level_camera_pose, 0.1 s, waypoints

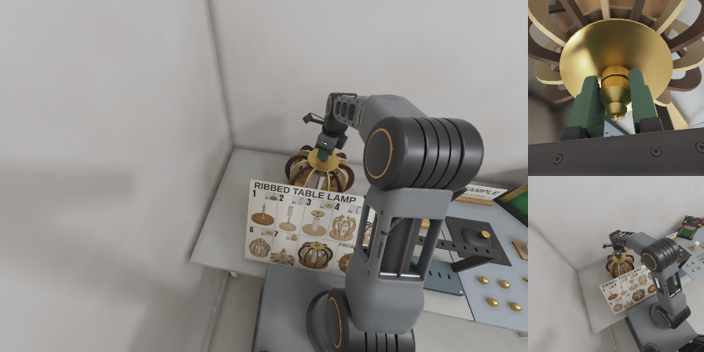R 214 509 497, 0 100 0, 60 0 80, 26. Base. Camera 737, 0 79 62, 100 0 0
R554627374500600500560500580026 B500500500

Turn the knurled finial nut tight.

R553627374500600500598500518000
